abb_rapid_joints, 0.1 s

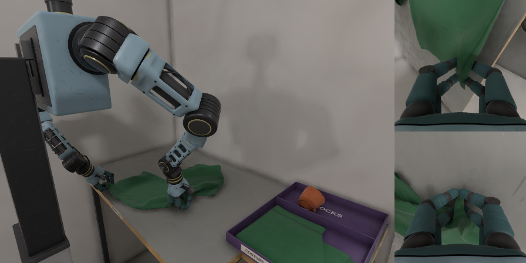R joints 51 24 -118 84 -151 48 92, 364 -102 25, 26 3 -97, -96 -10 -26, 0, tips 19 -9 129, 19 5 128, -19 8 129, -19 -10 130. L joints -26 49 -56 100 -52 -52 116, 213 273 39, 63 13 -77, -75 -15 -64, 0, tips 19 10 129, 19 -7 128, -19 -9 129, -19 7 128. Torso joints 934. Base. Camera -155 -747 574, 66 70 -27, 72 -69 -3
T_ROB_R: MoveAbsJ [51.4,24.3,-117.9,83.9,-151.4,48.1,92.3], vmax, fine, tool0;
T_ROB_R: g_MoveTo 0.0;
T_ROB_R: Set_thumb [18.9,-9.1,128.8];
T_ROB_R: Set_index [18.6,5.0,128.1];
T_ROB_R: Set_middle [-18.6,8.3,129.3];
T_ROB_R: Set_ring [-18.6,-10.1,129.9];
T_ROB_L: MoveAbsJ [-26.4,49.2,-55.9,100.3,-52.2,-52.2,115.7], vmax, fine, tool0;
T_ROB_L: g_MoveTo 0.2;
T_ROB_L: Set_thumb [18.7,9.9,128.8];
T_ROB_L: Set_index [18.6,-6.5,128.0];
T_ROB_L: Set_middle [-18.6,-8.5,129.2];
T_ROB_L: Set_ring [-18.6,7.4,128.3];
Set_torso [933.9];
Set_base [0.0,0.0,0.0];

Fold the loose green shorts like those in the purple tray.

T_ROB_R: MoveAbsJ [51.9,24.0,-118.5,84.0,-150.1,48.2,91.9], vmax, fine, tool0;
T_ROB_R: g_MoveTo 0.5;
T_ROB_R: Set_thumb [18.8,4.5,122.5];
T_ROB_R: Set_index [18.6,-14.7,116.6];
T_ROB_R: Set_middle [-18.6,-13.7,117.3];
T_ROB_R: Set_ring [-18.6,13.5,116.3];
T_ROB_L: MoveAbsJ [-26.4,49.3,-55.9,100.5,-52.2,-52.2,115.7], vmax, fine, tool0;
T_ROB_L: g_MoveTo 0.0;
T_ROB_L: Set_thumb [18.7,-9.1,118.8];
T_ROB_L: Set_index [18.6,20.5,110.0];
T_ROB_L: Set_middle [-18.6,21.5,109.2];
T_ROB_L: Set_ring [-18.6,-20.6,110.3];
